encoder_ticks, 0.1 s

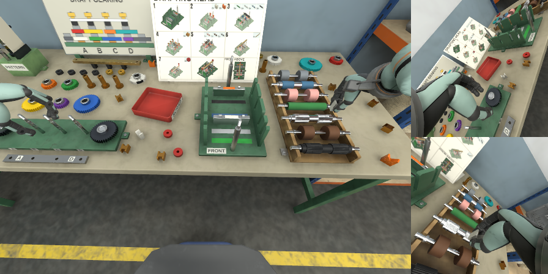R joints 43 78 -11 121 94 -110 92, 515 -350 142, -1 -1 -100, 97 -26 0, 10, tips 12 27 104, 17 49 106, 3 50 105. L joints 120 123 -97 132 120 -64 26, 413 342 193, 0 -1 -100, -90 43 0, 36, tips 13 -15 104, 18 -64 105, 4 -64 105. Torso joints 159. Base. Head 0 42. Camera 197 0 459, 56 0 -83, 0 -100 0
2540,2934,1922,3422,3115,791,3097,10,12,27,104,17,49,106,3,50,105,3414,3453,946,3554,3411,1323,2339,36,13,-15,104,18,-64,105,4,-64,105,159,0,0,2048,2049,2526

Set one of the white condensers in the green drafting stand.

2671,2854,1804,3435,3115,724,3174,0,14,38,101,17,40,103,3,47,104,3415,3454,946,3553,3412,1323,2338,36,13,-15,104,18,-64,105,4,-63,105,159,0,0,2048,2048,2525
